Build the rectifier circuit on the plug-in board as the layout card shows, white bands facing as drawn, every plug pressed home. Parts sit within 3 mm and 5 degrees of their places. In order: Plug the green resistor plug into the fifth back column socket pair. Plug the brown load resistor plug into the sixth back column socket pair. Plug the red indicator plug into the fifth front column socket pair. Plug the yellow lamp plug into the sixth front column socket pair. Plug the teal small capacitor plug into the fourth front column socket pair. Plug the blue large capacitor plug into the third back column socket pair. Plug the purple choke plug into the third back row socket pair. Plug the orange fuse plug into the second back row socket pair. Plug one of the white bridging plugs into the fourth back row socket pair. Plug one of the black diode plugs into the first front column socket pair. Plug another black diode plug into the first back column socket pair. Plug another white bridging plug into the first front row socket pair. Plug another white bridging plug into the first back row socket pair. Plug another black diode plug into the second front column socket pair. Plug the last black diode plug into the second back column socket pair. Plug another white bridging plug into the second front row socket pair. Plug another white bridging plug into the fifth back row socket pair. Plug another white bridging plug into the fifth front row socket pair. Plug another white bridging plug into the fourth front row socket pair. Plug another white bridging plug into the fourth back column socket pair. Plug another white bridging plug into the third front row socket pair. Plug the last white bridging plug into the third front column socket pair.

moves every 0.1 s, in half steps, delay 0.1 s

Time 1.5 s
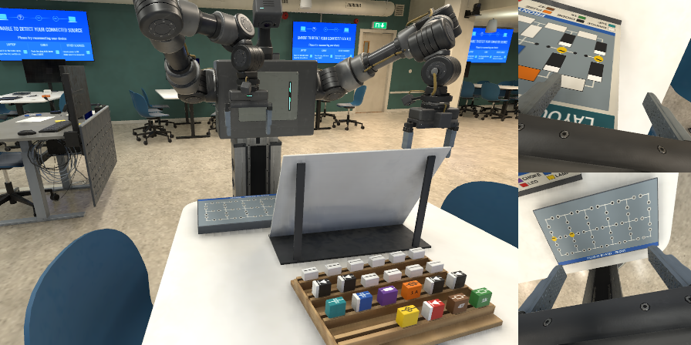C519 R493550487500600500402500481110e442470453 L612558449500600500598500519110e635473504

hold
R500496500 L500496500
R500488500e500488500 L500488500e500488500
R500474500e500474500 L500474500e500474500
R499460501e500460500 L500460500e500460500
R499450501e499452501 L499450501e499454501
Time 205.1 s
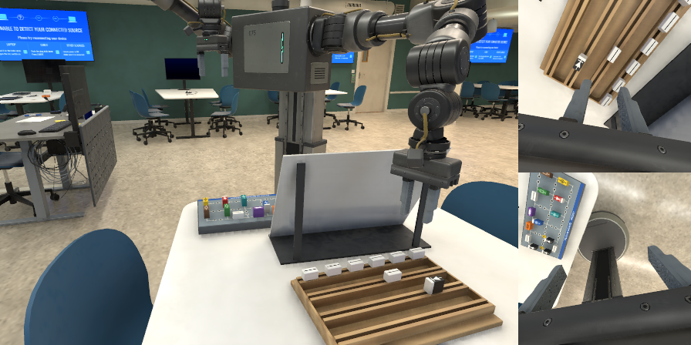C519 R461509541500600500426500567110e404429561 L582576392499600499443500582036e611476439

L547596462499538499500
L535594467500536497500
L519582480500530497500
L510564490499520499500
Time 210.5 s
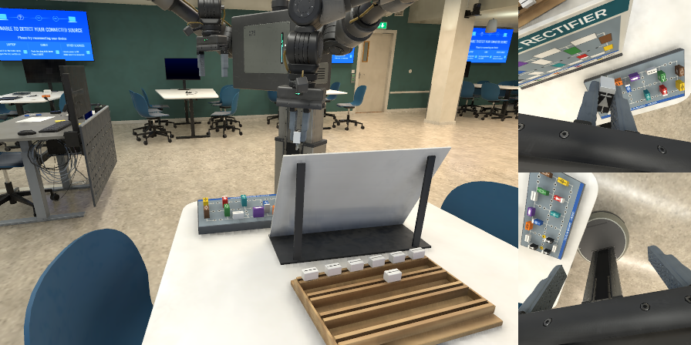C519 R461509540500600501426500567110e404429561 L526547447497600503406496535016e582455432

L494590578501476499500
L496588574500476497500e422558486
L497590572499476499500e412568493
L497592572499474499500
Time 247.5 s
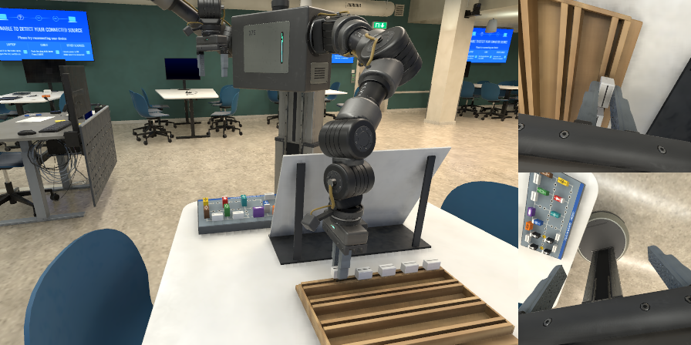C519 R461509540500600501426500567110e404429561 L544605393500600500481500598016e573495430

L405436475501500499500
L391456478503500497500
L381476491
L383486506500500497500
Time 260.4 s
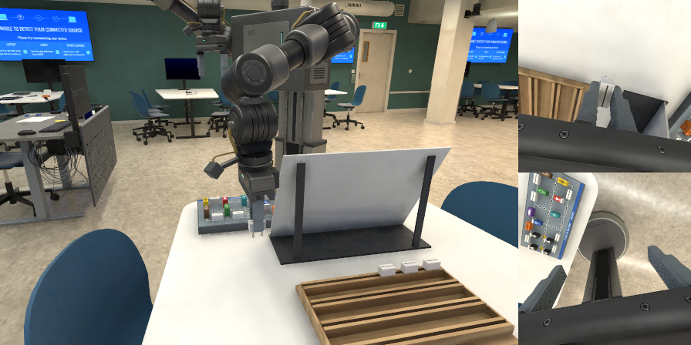C519 R461509541500600501426500567110e404429561 L498580397503600503475498597016e537485433

L454512608500502503500
L464516612e513498498
L474516614499502501500e506506497
L479516616499502501500e503510500
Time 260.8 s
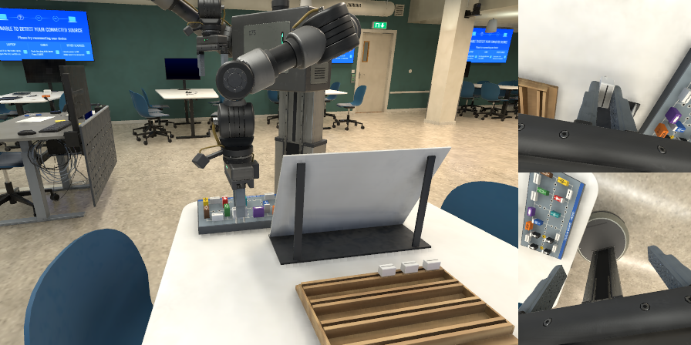C519 R461509540500600501426500567110e404429561 L489583418502600502476499597016e539484433

L484516620
L486514618501502501500
L488514616
L489514618500504500500
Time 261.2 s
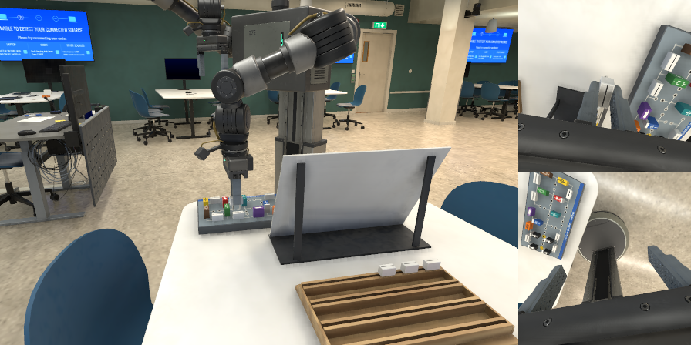C519 R461509541500600501426500567110e404429561 L486586441501600501477499597016e539487433

L489512618499504501500
L491512619
L489512620500502500500
L489510620500502500500
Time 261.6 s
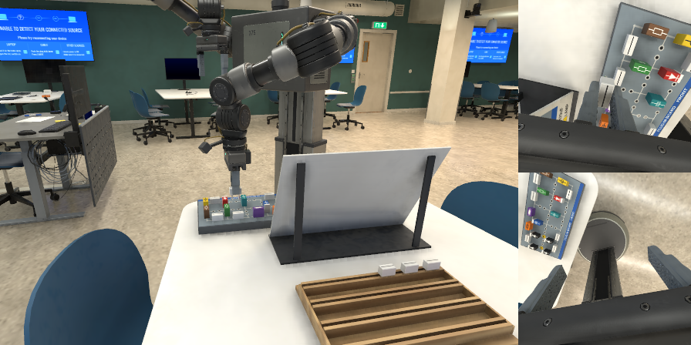C519 R461509541500600501426500567110e404429561 L484588468500600500479500598016e529493438

L486510618e428518539
L486514618500502500500e416506549
L486520609e416508555
L486526601500502500500e429522556
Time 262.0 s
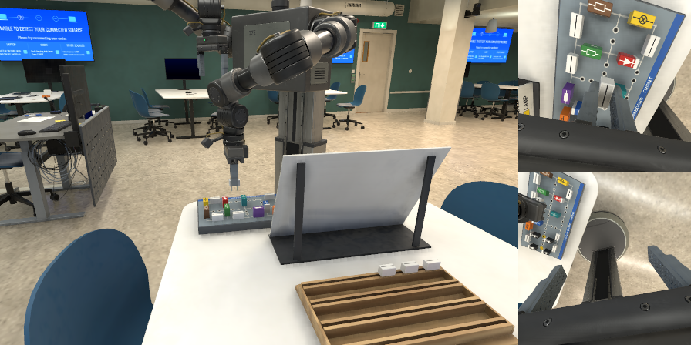C519 R461509540500600501426500567110e404429561 L481591488500600500480500598016e517495444

L488534575
L494538544
L497526517
L500510506
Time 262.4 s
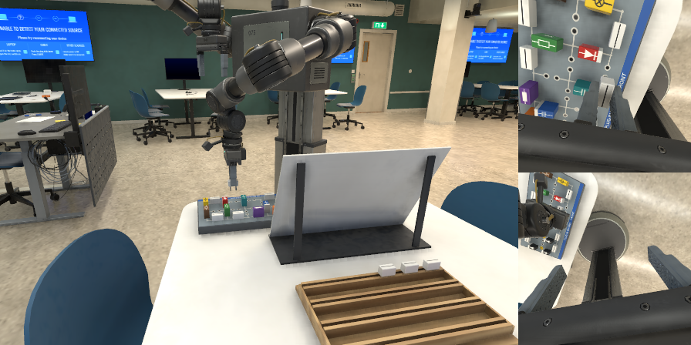C519 R461509541500600501426500567110e404429561 L479598502500600500481500598016e506502455

L500500500
hold
hold
L500518500500502500500
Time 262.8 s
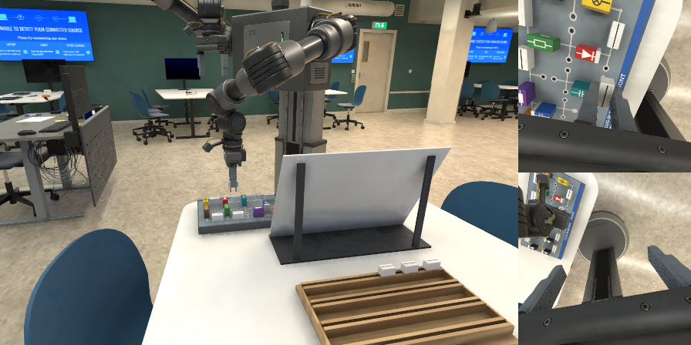C519 R461509541500600501426500567110e404429561 L479598502500600500481500598016e506502455

L500536500
L500552500
L500554500
L500548500
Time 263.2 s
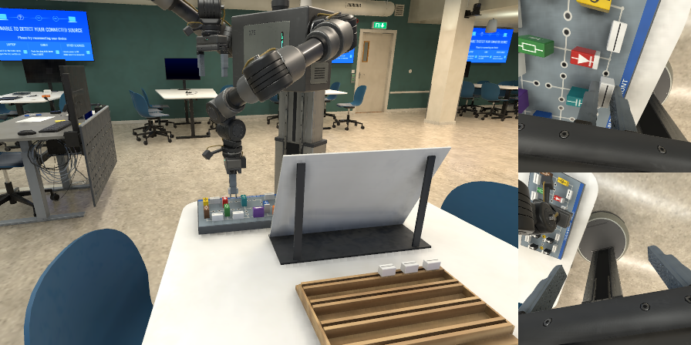C519 R461509541500600501426500567110e404429561 L479605502500600500482500598016e507507456

L500538500
L500526500
L500520500
L500518500
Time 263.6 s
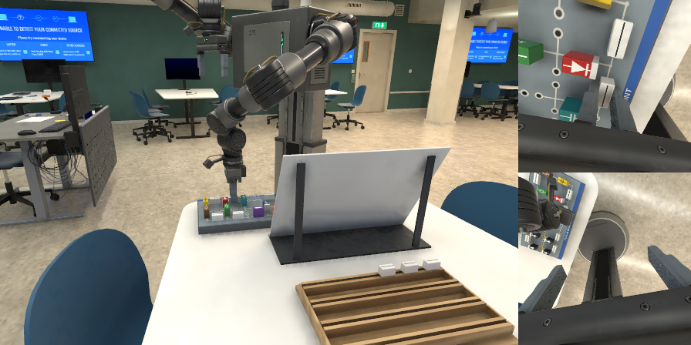C519 R461509541500600500426500567110e404429561 L479612502500600500482500598016e508512458

L500520500
L500522500
L500520500
L500510500
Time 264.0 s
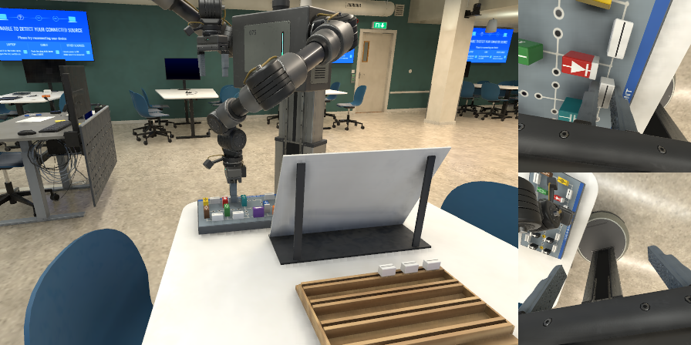C519 R462509541500600500426500567110e404429561 L479612502500600499482500598017e508512458

L500498500
L500496500
hold
hold
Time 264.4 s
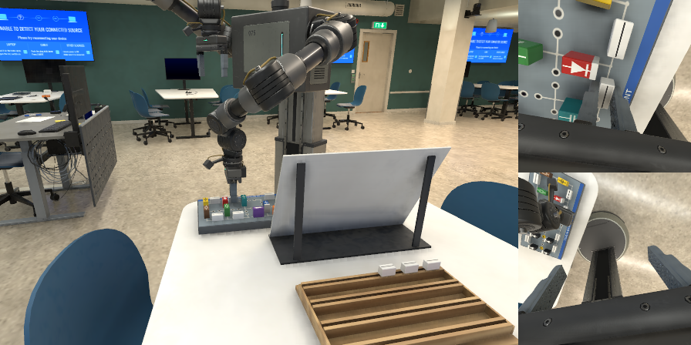C519 R461509540500600501426500567110e404429561 L479612502500600500482500598016e508513458

hold
hold
L500496500501500499520
hold
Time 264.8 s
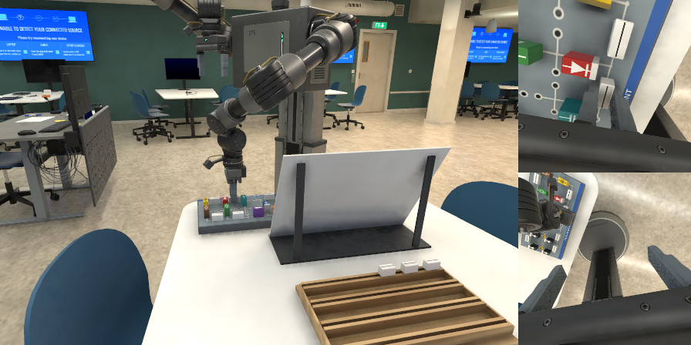C519 R461509540500600501426500567110e404429561 L479612502500600500482500598016e508512458

hold
hold
L501488496
L501464490
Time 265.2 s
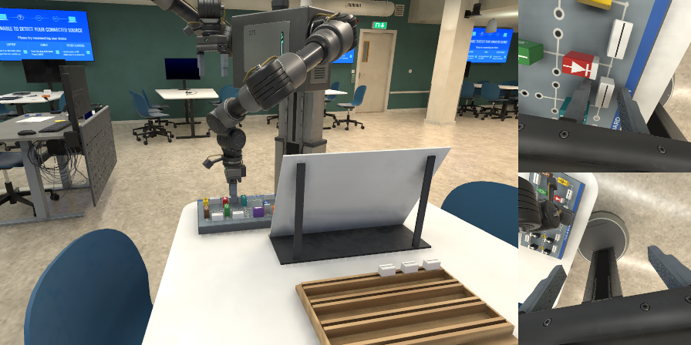C519 R461509541500600501426500567110e404429561 L479612502500600500482500598036e508512457

L504442467
L509432439
L511432414
L511434405e551428441
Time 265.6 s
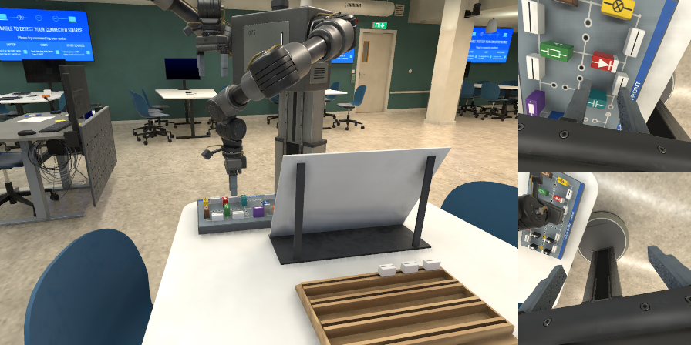C519 R461509541500600500426500567110e404429561 L480599491500600500482500598036e513501448

L513436404e554430447
L514438402500500500500e557432452
L514442402e564444457
L514442399e564444462
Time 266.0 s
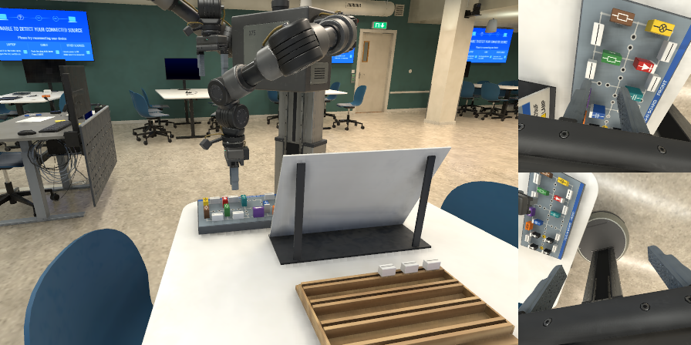C519 R461509540500600501426500567110e404429561 L483588474500600500482500598036e522491441

L515444398
L517446396
L517448396
L518450395
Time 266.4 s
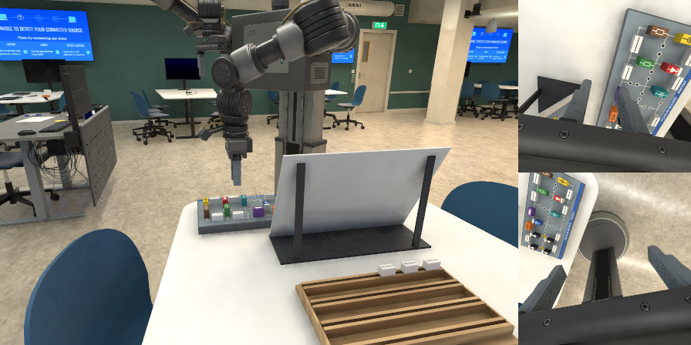C519 R461509540500600501426500567110e404429561 L486576453500600500482500598036e534480434

L521454395
L522456394
L525460396
L528464393
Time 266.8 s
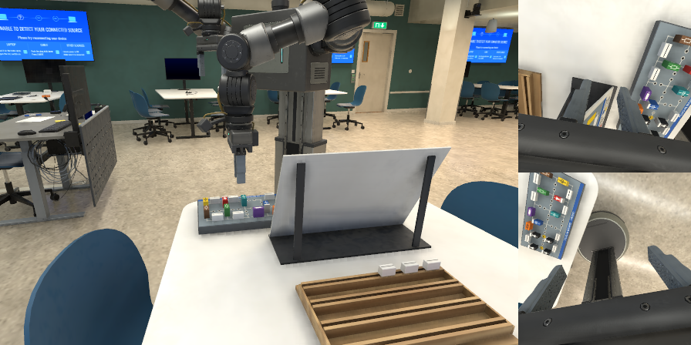C519 R461509541500600501426500567110e404429561 L490567432500600501482499598036e544473431

L534468391
L536472391e516480498
L542480396e508484500
L549490397
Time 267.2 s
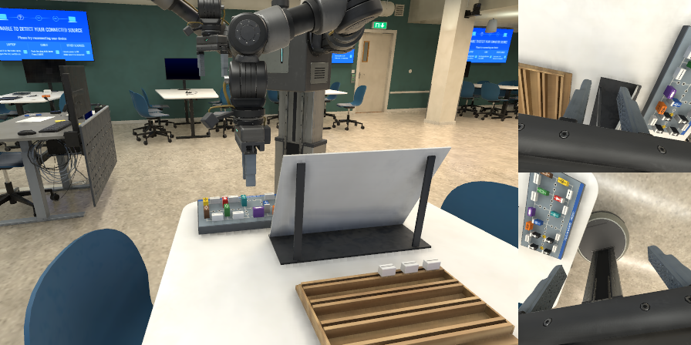C519 R461509540500600500426500567110e404429561 L496561411500600501482499598036e549469430

L561504403
L572514408
L585530426
L591544446
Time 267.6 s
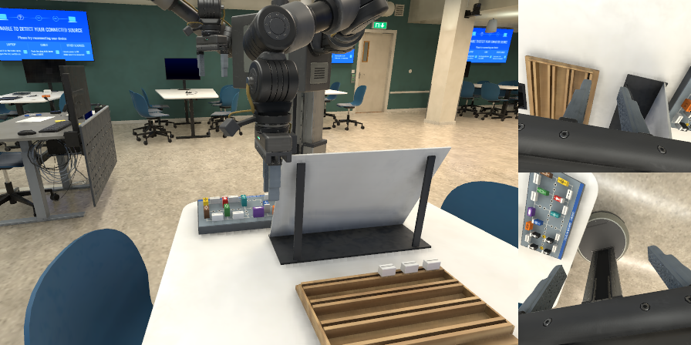C519 R461509541500600501426500567110e404429561 L509562392500600501482499598036e551469430

L596554467
L597558483
L599560498e581538497
L598560508500500500500
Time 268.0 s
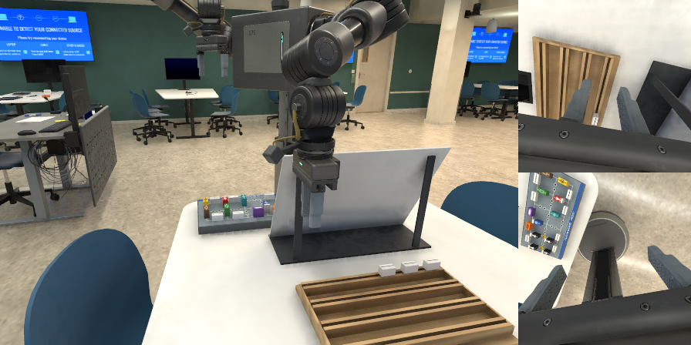C519 R461509540500600501426500567110e404429561 L528573386500600500482500598036e562475428

L601560517
L597562524
L595558528
L597556532
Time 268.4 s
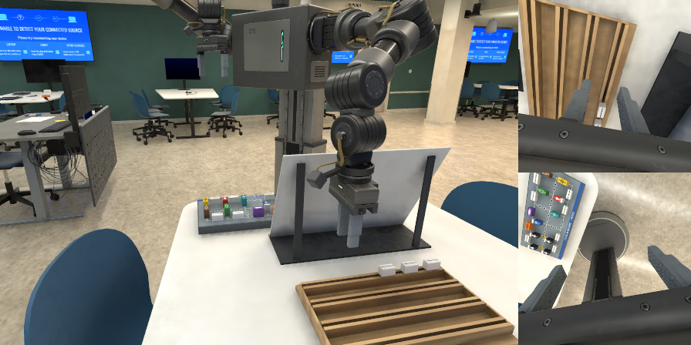C519 R461509540500600501426500567110e404429560 L548585389500600501482499598036e578482429

L595554534
L588552533
L575548528
L555542520
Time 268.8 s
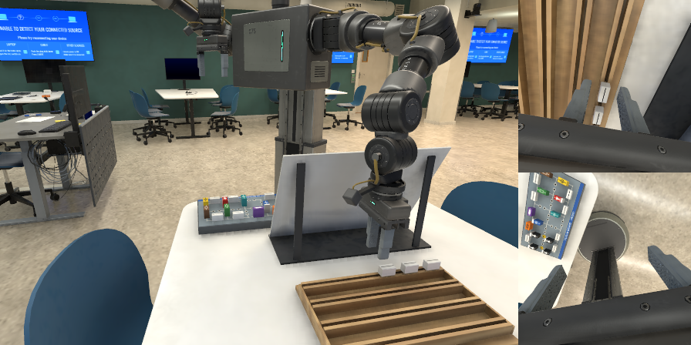C519 R461509541500600501426500567110e403429560 L566596396500600501482499598036e593486433

L533530512
L514516505
hold
hold
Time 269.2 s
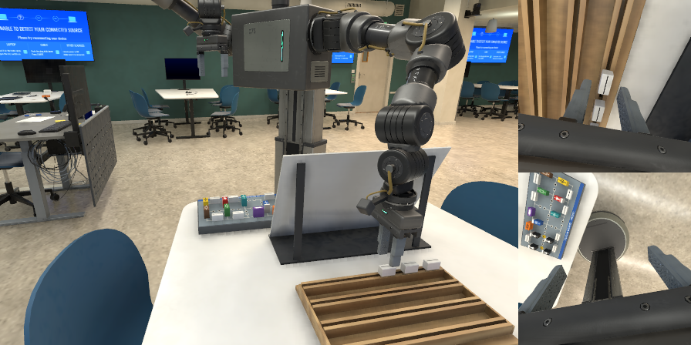C519 R461509540500600501426500567110e404429560 L572602398500600501482499598036e597489434

hold
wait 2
L501518504499498501500
L503536506
L503546506
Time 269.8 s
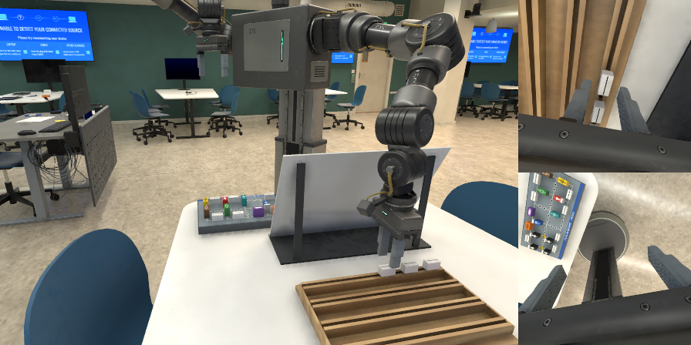C519 R461509541500600501426500567110e404429560 L572604398500600500481500598036e597489435

L501540501499500499500
L500526500
hold
hold
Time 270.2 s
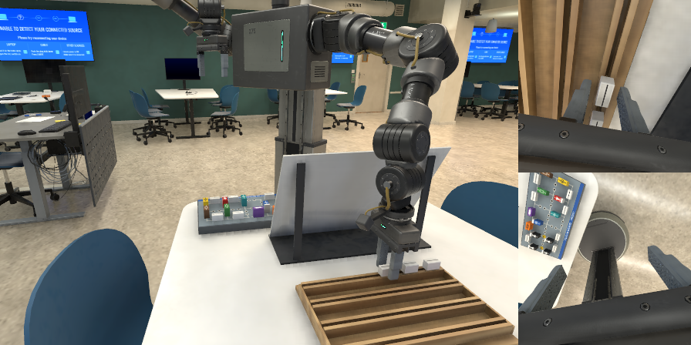C519 R461509540500600501426500567110e404429560 L573611398500600500481500598036e595494435

L499498501500500500464
hold
hold
hold
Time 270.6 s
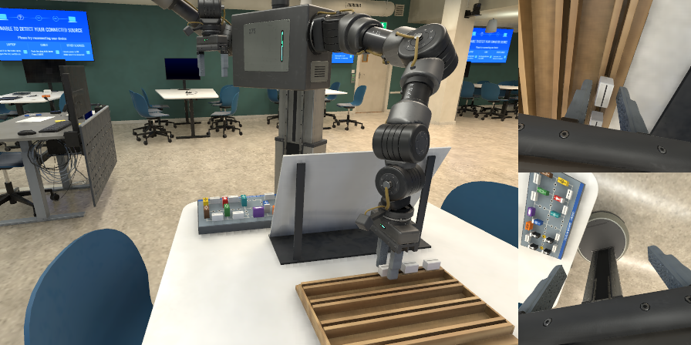C519 R461509541500600501426500567110e404429560 L573610398500600500481500598026e595495435

hold
hold
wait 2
L500470500
L499440499500498500500
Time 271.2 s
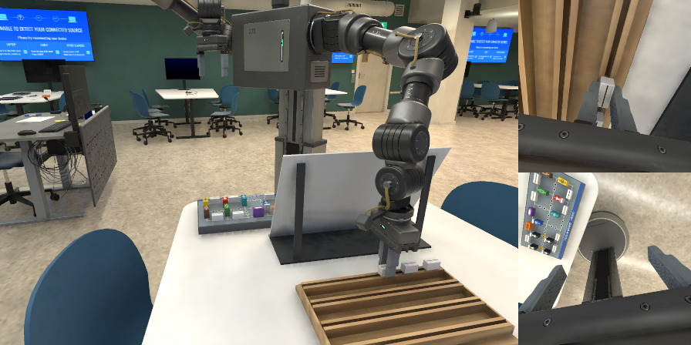C519 R461509540500600501426500567110e404429560 L573610398500600500481500598016e594495435

L490408493500492500500
L480394489500488500500
L463388481500482500500
L449392475501478499500
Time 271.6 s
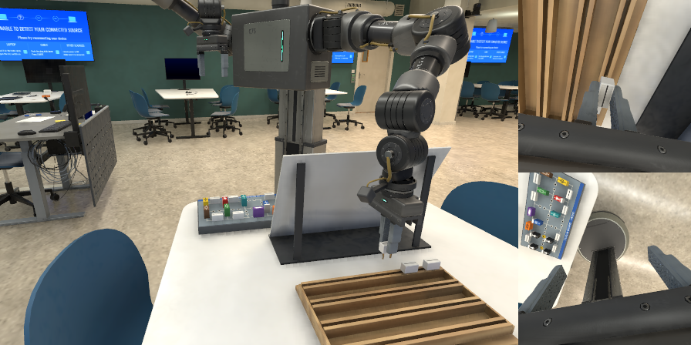C519 R461509541500600501426500567110e404429560 L570592397500600499475501597016e600486435

L433402471501474499500
L423408470500472497500
L415418476501470496500e427464477
L405424480501468496500e413462477
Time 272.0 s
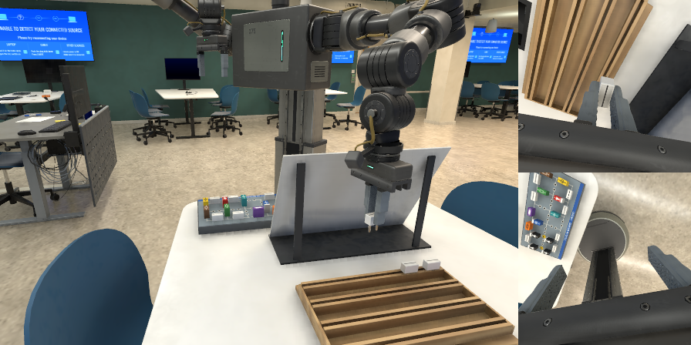C519 R461509540500600501426500567110e404429560 L557573391501600499458501591016e595478433

L399434489501466496500
L394442497503464497500e405468486
L388450509503462497500e397462492
L387458519503462497500e397462497
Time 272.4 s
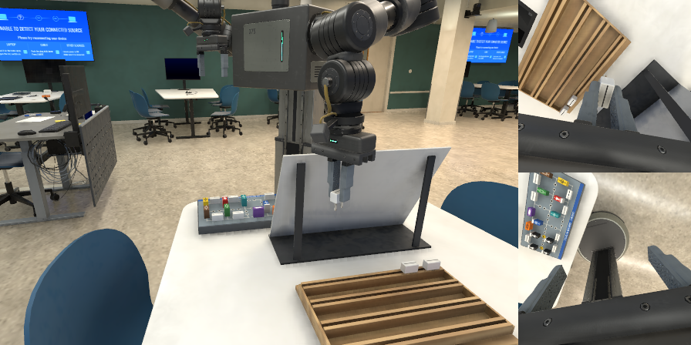C519 R461509540500600501426500567110e404429560 L537560390503600501438501579016e578471429

L386466534504464499500e404472502
L392476546506464500500e418484504
L395488560506466500500e427490507
L404498571506468500500e442490508
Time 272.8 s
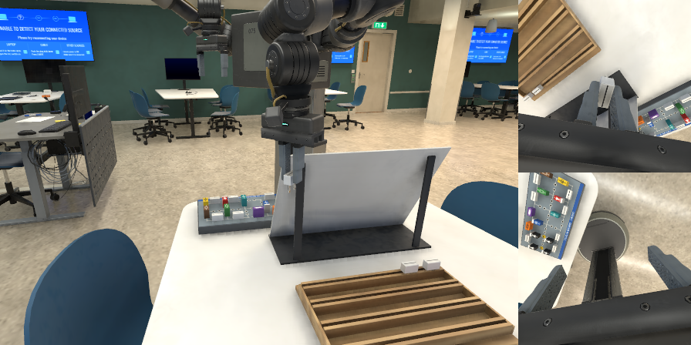C519 R461509541500600501426500567110e404428560 L515554397504600505420500560016e559465429

L411506583506470500500e453496508
L418510590504470501500
L429520596504472501500
L438526599504474501500
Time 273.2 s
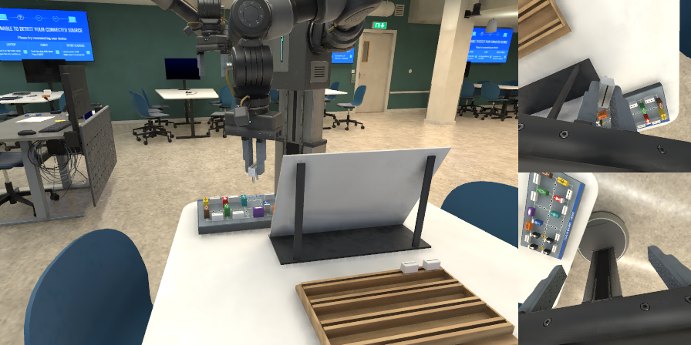C519 R461509541500600501426500567110e404429560 L495556416502600509408498540016e547466431

L447534604503476503500
L455538607503476503500
L465544608501478501500
L473548608501480501500e476534505
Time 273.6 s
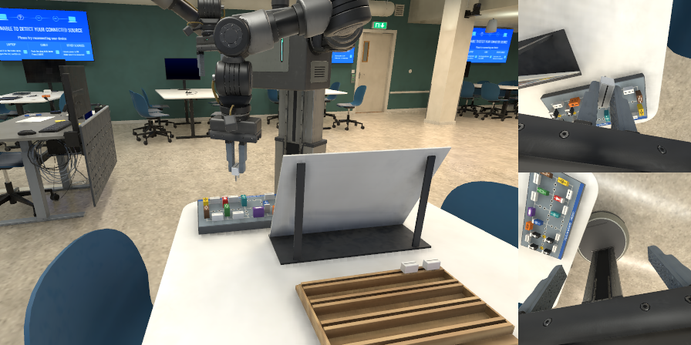C519 R461509540500600501426500567110e404429560 L487562434500599510404497526016e544471431

L481554609499480501500e473538508
L490556605499480501500
L497562600496482501500
L507568599494480500500
